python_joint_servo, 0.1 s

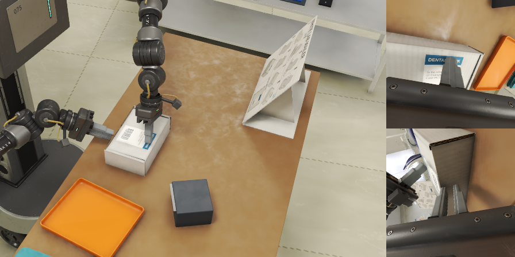R joints 28 39 -82 133 46 -55 -71, 471 -109 880, 82 40 -41, -37 -18 -91, 13. L joints 97 -3 -114 70 -46 11 -3, 608 -83 905, 15 -36 -92, 10 -92 38, 0. Torso joints 716. Base. Camera 1129 -1028 2067, -25 65 -71, 90 43 7
right.servo_j([0.494, 0.674, -1.429, 2.322, 0.806, -0.967, -1.245])
right.gripper.move(0.013)
left.servo_j([1.696, -0.051, -1.982, 1.229, -0.810, 0.190, -0.046])
left.gripper.move(0.000)
torso.move(0.716)
base.move(0.000, 0.000, 0.000)

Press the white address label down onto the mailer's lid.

right.servo_j([0.501, 0.677, -1.435, 2.308, 0.791, -0.958, -1.220])
left.servo_j([1.693, -0.034, -1.967, 1.314, -0.819, 0.134, -0.004])
